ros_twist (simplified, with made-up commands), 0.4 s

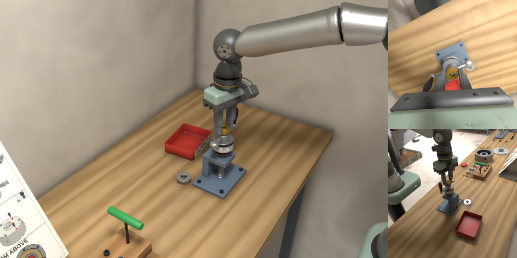R 538 24 177, 0 0 -100, 29 96 0, 29. Camera 146 790 747, 44 -70 -56, -84 -55 2

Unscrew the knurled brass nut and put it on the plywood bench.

twist: {linear: {x: 0.000, y: 0.000, z: -0.008}, angular: {x: 0.00, y: 0.00, z: -0.15}}
gripper: {position: 0.044}
